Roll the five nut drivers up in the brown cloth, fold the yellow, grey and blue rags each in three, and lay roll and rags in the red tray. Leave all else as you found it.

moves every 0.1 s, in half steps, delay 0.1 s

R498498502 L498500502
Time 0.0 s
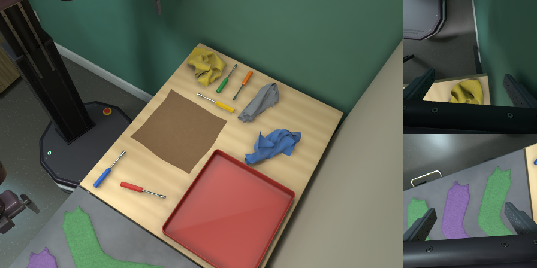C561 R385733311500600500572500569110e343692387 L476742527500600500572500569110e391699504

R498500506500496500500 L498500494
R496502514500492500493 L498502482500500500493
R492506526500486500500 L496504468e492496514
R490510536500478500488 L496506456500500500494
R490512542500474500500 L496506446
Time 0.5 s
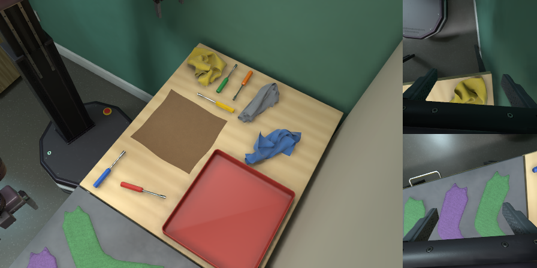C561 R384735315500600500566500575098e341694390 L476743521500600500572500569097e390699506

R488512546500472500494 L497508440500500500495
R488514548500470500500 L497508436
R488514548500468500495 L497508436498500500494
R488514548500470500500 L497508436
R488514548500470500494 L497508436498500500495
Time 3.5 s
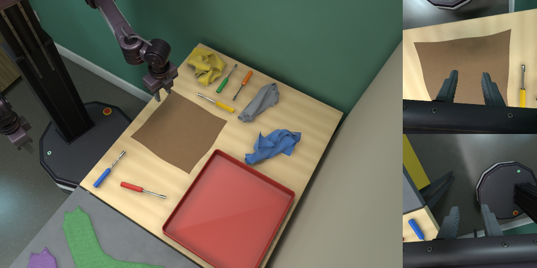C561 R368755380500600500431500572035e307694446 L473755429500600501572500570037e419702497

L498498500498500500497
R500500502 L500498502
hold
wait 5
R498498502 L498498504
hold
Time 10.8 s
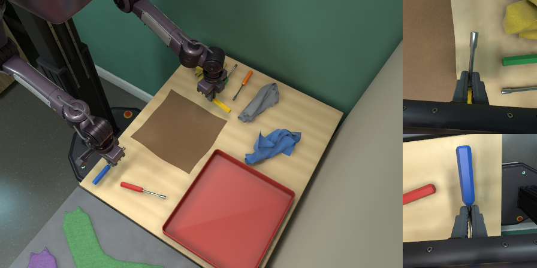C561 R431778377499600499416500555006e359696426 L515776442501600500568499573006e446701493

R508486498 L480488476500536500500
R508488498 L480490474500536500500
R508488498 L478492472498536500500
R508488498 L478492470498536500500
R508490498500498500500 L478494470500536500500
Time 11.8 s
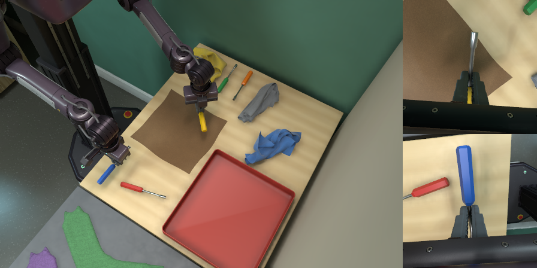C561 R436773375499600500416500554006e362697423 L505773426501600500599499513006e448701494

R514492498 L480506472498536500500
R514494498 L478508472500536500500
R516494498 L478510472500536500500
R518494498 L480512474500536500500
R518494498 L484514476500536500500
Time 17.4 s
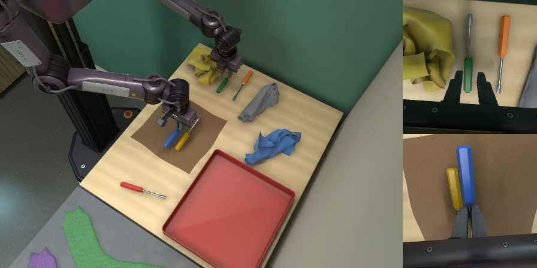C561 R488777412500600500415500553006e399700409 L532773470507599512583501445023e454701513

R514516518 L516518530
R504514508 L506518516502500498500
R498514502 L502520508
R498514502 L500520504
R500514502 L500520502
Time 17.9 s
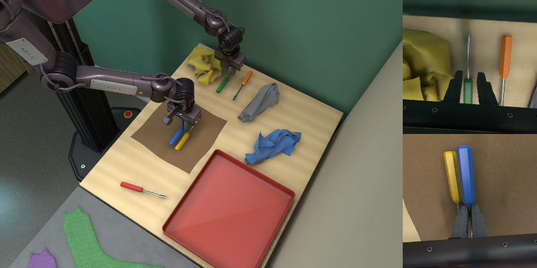C561 R491782415500600500415500553006e405699411 L535779476509599514583500444023e457700516

R500514502 L500522504e508500492
R498512500e510498490 L500524504e508500490
R496512500e508498488 L498524500e510500492
R496510498e508498492 L496518498e510500494
R498506500e508498494 L496512500e508500494
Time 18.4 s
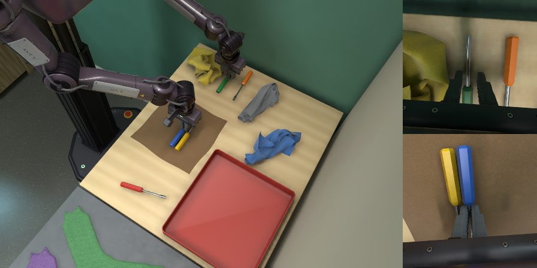C561 R492786416500600500415500553006e407699409 L535786477509599514583501444023e458700515

R498502500 L498506502
L498502500
hold
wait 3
R496498498
L498498498
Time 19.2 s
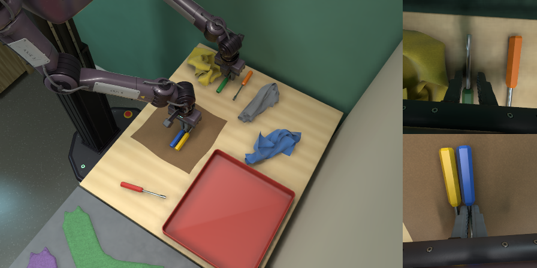C561 R492787416500600500415500553006e407698409 L535788477509599514583500444023e459700514

R496498498
R496498498
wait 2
R498498500500500500510 L496498500500500500477
R498498500500500500507
hold
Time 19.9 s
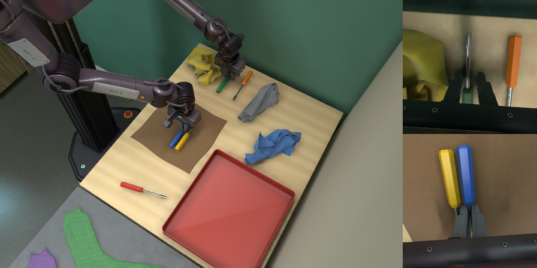C561 R491787416500600500415500553006e407699408 L535788477509599514583500444023e459700514

hold
hold
hold
hold
hold
R498492498 L498488498
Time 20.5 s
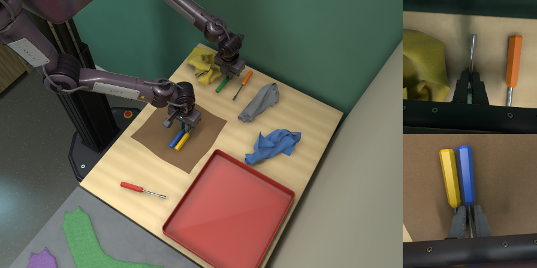C561 R491787416500600500415500553013e407699409 L535788477509599514583500444006e459700514

R496484498 L498478498
R496476498 L498466498
R494470496498502500503 L496460498
R492470492498506500500 L494462496
R490472488500512500506 L492468492
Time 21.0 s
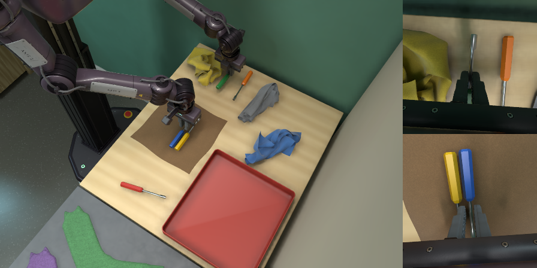C561 R491781415500600500416500554013e405699408 L535780476509599514583500444006e457700515

R484472478500522500500 L486472482
R474474466500532500511 L478476470502498500500
R464478450500536500500 L468478456
R459480440500536500504 L460478446
R455480432500536500500 L455482436500498500500
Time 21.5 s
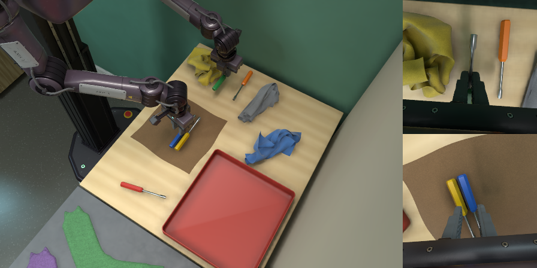C561 R485775406500600500433500574028e397701408 L530774468509598515583501445006e455701515

R453482428500536500504 L451486432
R451486428500536500500 L451488430
R453490430500536500500 L451492430500498500500
R455494434500536500500 L451496434
R459498438500536500500 L451500438
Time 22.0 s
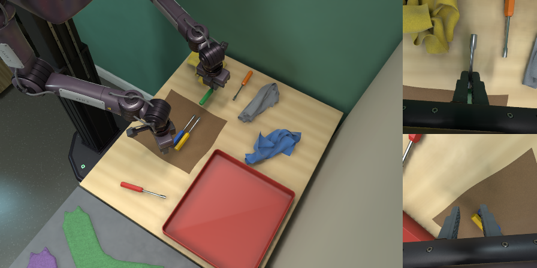C561 R473771386500600500462500592032e386702409 L517771449509598515584501446006e455701511

R459504438498536500500 L445504436498500500500
R457508436498536500503 L437508433
R455510434500536500500 L431512433
R455514434500536500500 L429516433
R459516440500536500500 L433520437
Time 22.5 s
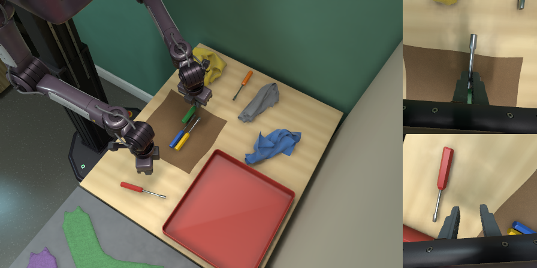C561 R461773368501600500496500600032e382702411 L501773431509598515584500446006e457701504

R464516448500536500500 L440520445
R474516458498536500500 L450520458
R482518472498532500500 L464520472
R488518486500522500500 L480518484
R494520496500512500500 L490518494
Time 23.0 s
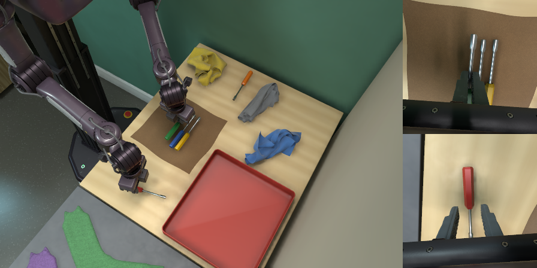C561 R454778356501600500528500596035e384702411 L488779419509598515584500446006e456701495

R500522500 L494520500
R500524502 L496520500
R498524502 L498518500
R498522502 L498518500
R500518500 L500514500
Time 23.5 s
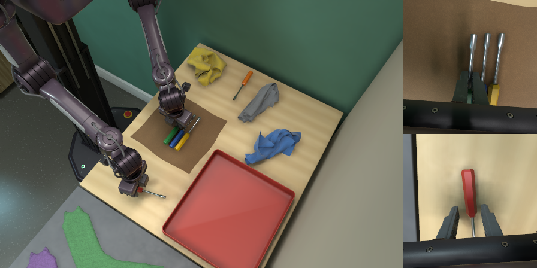C561 R453785355500600500531500595035e387702411 L487785418509598515584500446006e456700492

R500512502 L500508502
R500504502 L500504502
hold
R498498502
hold
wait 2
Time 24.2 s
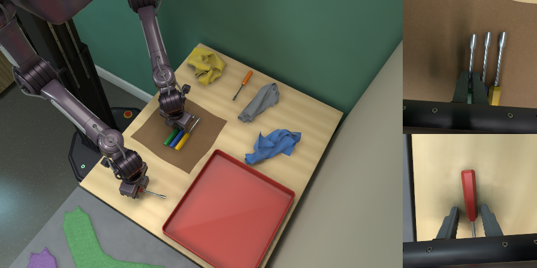C561 R453787355501600500531500595035e388702410 L487787418509598515584500446006e456700490

R500498502 L500498504
R502498504 L500500506
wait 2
L500498502
hold
R498498502500500500465 L500498502500500498510
L500498502500500498507
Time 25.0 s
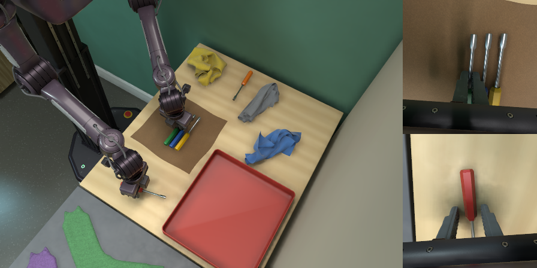C561 R454787356501600500531500595035e388702410 L487787418509598515584500446006e456700491

hold
hold
hold
hold
hold
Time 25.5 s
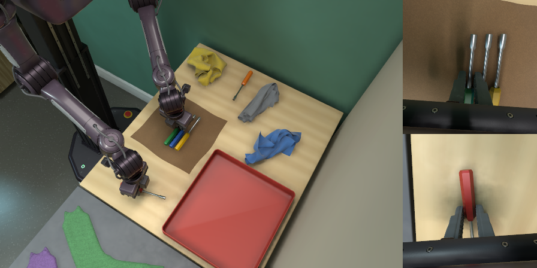C561 R454787356501600500531500595019e388702410 L487787418510598515584500446013e457700491

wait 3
R500490502500502500500 L498490502
R500480502500504500500 L498480502
R502468504500506500500 L498472502
R502460506498508500500 L500466502500498502500
R504464508498512502500 L500466502
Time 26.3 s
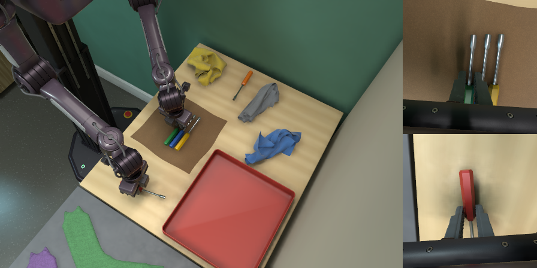C561 R454784356501600500533500594018e387702411 L487784418510598515584500446013e456700492

R506472512500516502500 L502472504500500500504
R510476514500524500500 L508478510
R514480520500532500500 L516482516500500500508
R518482528500536500500 L526482524
R522484534500536500500 L534482530
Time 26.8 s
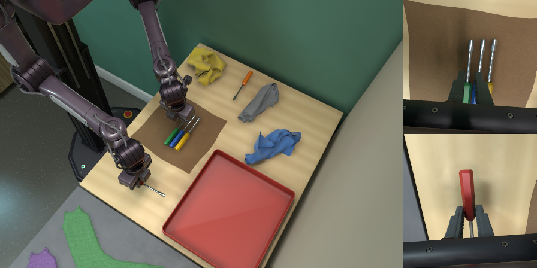C561 R456776359500600499551501586018e386702412 L489776420509598515585500447021e456701496

R524486538500534500500 L540486538500498500503
R526486540500534500500 L546488542500498500506
R528488544500534500500 L550488546
R530490546500534500500 L552488548500500500503
R532490548500536500500e528496506 L554490548
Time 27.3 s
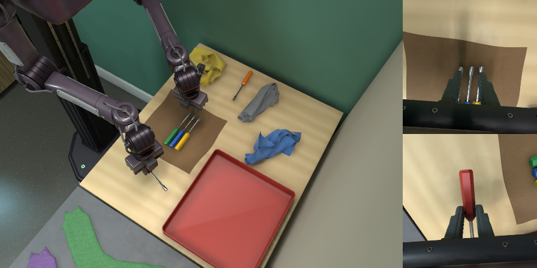C561 R463773369500600499577501564018e388702412 L500773430509599515585500447027e457701502

R532492548500536500500e532496508 L556492548500498498503
R532494548500534500500 L554494546
R528496542500532500500 L548496542
R518496526500520498500e506500498 L528496526500500500500
Re484504488
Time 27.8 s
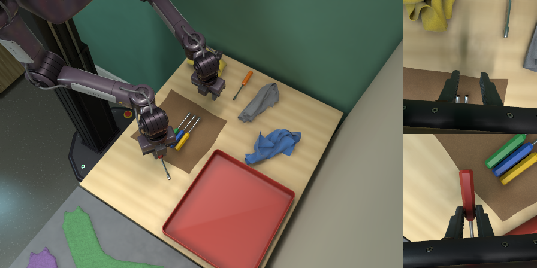C561 R472771382499600500593501536018e394701414 L515771443509598515585500448033e458701507

Re478504484
Re480502486
Re484500488
Re488500488
hold
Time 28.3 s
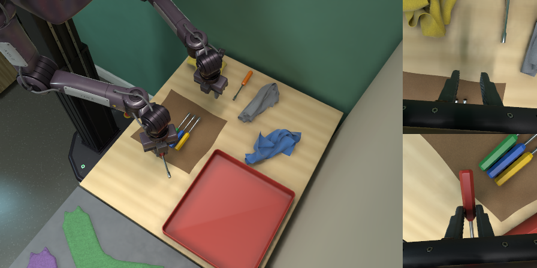C561 R473771383500600499594500533018e389702410 L516771443509598515585500448033e458701507

R498498502e494502488
Re494500484
hold
Re504500486
hold
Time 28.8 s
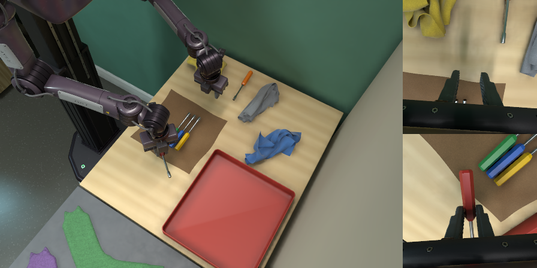C561 R473771383500600499594500533018e386702407 L516771444509598515585500448033e458701507

Re508500480
Re512498476
Re514496476
Re516496478
Re518496474
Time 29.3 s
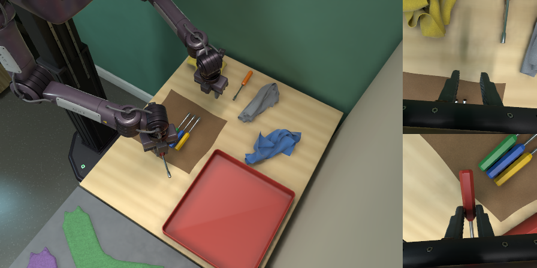C561 R473771383500600499594500533018e387702402 L516771444509598515585500448033e458701507

Re520496470
Re522492466
Re522490462
R500498502502502500500e522488460 L500498502
R508498518500514500500e522494482 L516498514
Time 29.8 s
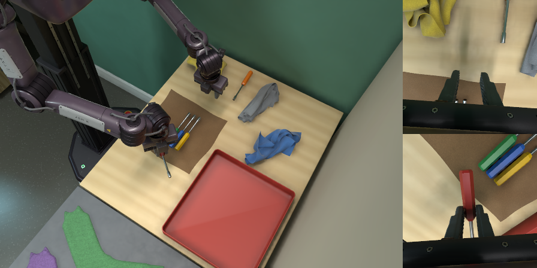C561 R473771383500600499594500533018e391700393 L516771444509598515585500448033e458701507

R522498536500528500500e522500510 L536500530
R532502548498534502500e524502520 L548502540
R536502554498536500500e526500518 L552502542500498500500
R538504556496536500500 L556504542
R538504556498534500500 L556504542
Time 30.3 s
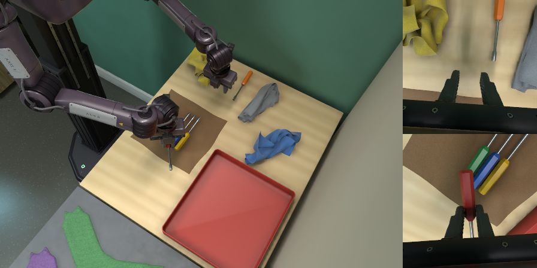C561 R479771392499600499600501509018e397700394 L526771451509598515586500449033e460700507

R537506558498534498500 L556506540498498498500e518496492
R536508556498536498500 L554508540
R532510552498536500500 L548508538
R532510548498534500500 L546508536
R528510542496534498500 L540510530500498500500
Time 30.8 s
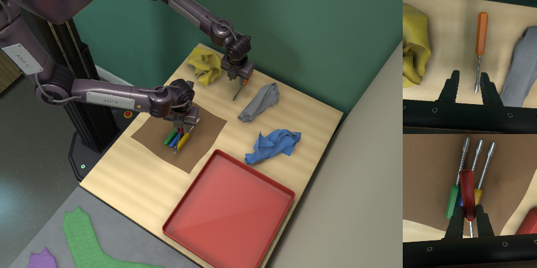C561 R490774407498600497597501476018e405698400 L541774462509599514586500449033e465699506

R522510534496534498500 L530512524
R512510522498530498500 L520510516500498498500
R504510512500526498500e520492504 L510510510
R500512504500516500500 L504514508
R500514502 L502518506
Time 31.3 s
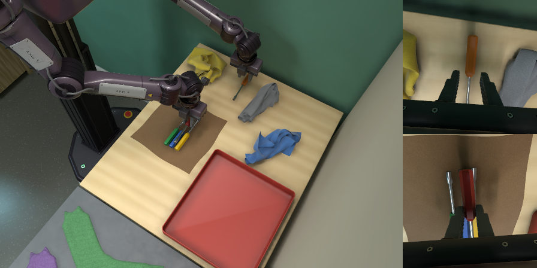C561 R495778416497600495585500448018e412696403 L549778468509599514587499451033e470697506

R498516502 L502522504
R500516502 L500524504
R498516502 L500524504
R496516500 L498522502
R496514500 L498518500
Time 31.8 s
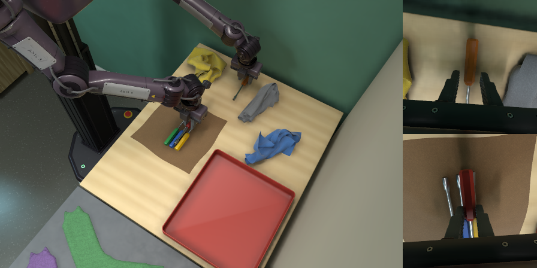C561 R496782416497600495584500446018e415695403 L550784470509599514587499451033e472696504

R498508500 L496512498
R498504500 L496504498
hold
L498498500
hold
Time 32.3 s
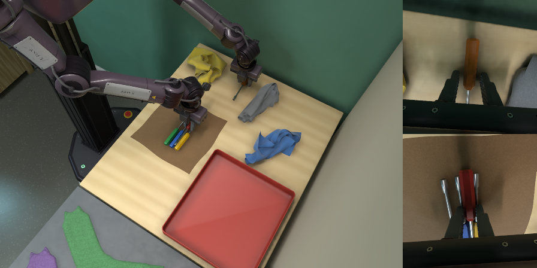C561 R496785416497600495584500446018e416695404 L550788470509599514587499451033e474696503

hold
hold
R496498498
L496496498
R496498498
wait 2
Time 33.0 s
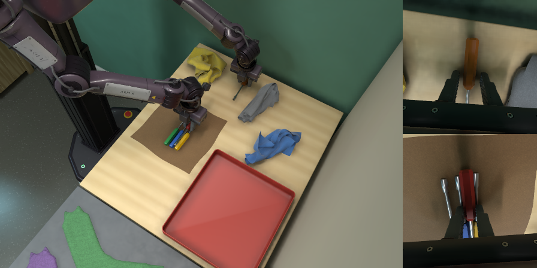C561 R495785416497600495584500446018e416695403 L550787469509599514587499451033e474696503

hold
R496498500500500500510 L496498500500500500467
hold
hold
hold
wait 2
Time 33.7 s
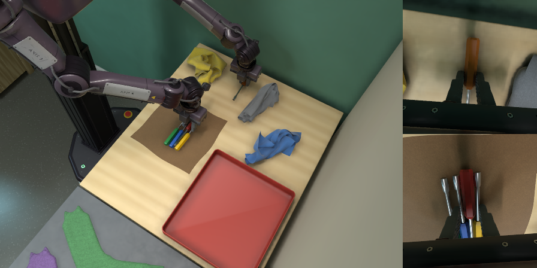C561 R495785416497600495584500446028e416695403 L550787469509599514587499451018e474696503

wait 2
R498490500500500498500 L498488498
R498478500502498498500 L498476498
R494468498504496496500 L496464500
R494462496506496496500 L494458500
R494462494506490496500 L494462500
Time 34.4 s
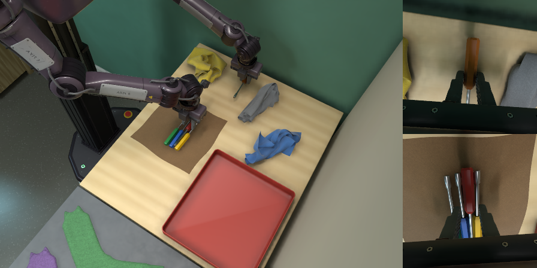C561 R495780416499600497585500448028e412696403 L550782469509599514587499451019e472697505

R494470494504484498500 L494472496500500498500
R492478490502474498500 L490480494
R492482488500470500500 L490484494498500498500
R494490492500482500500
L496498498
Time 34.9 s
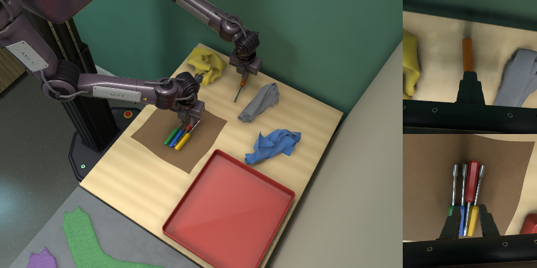C561 R494773414501600500594499465028e408698402 L549776468510599513587497451000e469698507

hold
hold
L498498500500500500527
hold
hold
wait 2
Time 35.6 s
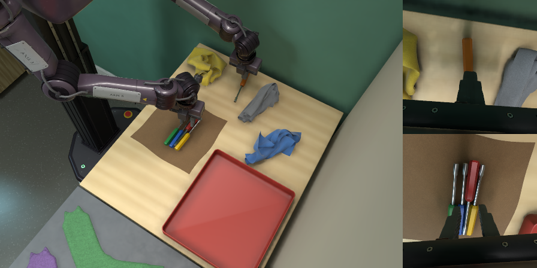C561 R494773414501600500594499466028e408698402 L549776468510599513587498451000e469698507

hold
hold
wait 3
L494500492500498500500
L490504486498496500500
L486510478496492502500
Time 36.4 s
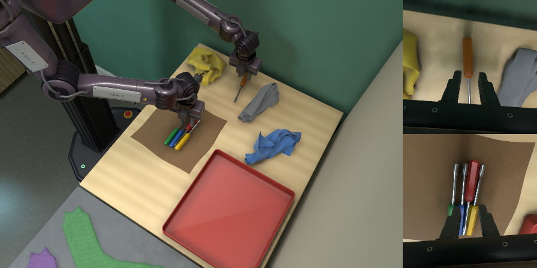C561 R494773414501600500594499466028e408698402 L548776467510599513587498451027e469698506

L484516474496490502500
L486518474496490502500
L490518480494490504500
L492520488496492502500
L494520496498496500500
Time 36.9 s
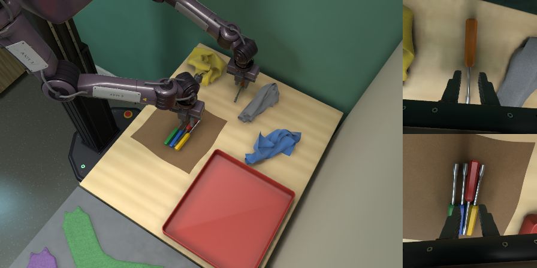C561 R494773414501600500594499466028e408698402 L546781461507599510591498459027e469698502

L498518500498498500500
L498516500
L498512500
L496508500
L498502500
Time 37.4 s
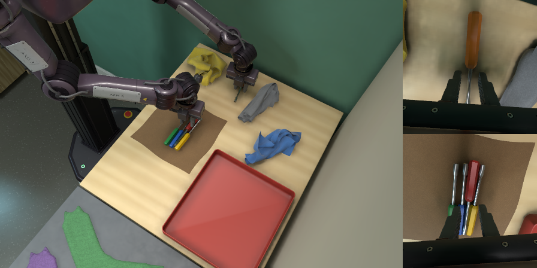C561 R494773414501600500594499466028e408698402 L545787461506599509592498461027e470697500

L498500500
hold
hold
L498496500500500500473
hold
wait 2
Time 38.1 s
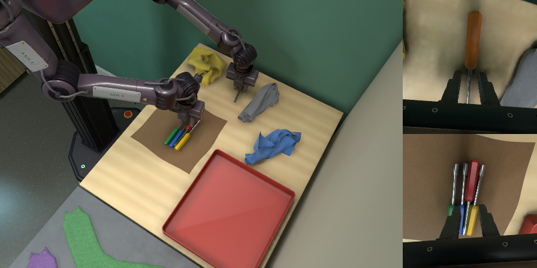C561 R494773414501600500594499466028e408698402 L546787461506599509592498461027e471697500

hold
hold
hold
hold
R494496494500494500504 L496494500
R490492488500486500500 L496490500
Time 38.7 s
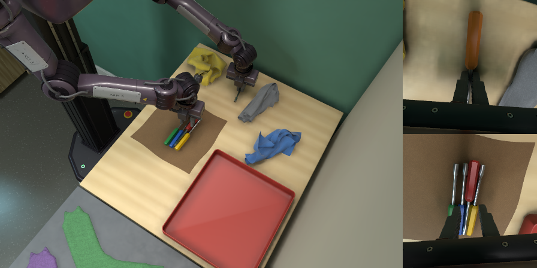C561 R494773414501600500594499466028e408698402 L546787461506599509592498461005e471697500

R486490482500480500500 L496484500
R484490476500474500500 L496480500
R484490472500470500500 L496478500
R484488470500466500500 L496478498
R482490470500466500500 L494480498
